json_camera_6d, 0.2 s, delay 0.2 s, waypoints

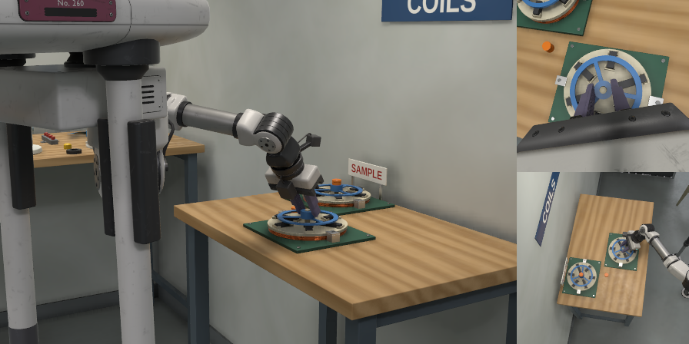R 108 81 1548, 35 71 61, 80 11 -59, 29. Base. Camera 441, 0 -98 -20
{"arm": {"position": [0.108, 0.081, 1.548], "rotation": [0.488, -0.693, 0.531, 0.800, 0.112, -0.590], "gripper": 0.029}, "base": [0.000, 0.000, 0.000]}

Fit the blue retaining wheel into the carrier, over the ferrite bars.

{"arm": {"position": [0.109, 0.085, 1.549], "rotation": [0.483, -0.694, 0.535, 0.805, 0.110, -0.583], "gripper": 0.048}, "base": [0.000, 0.000, 0.000]}
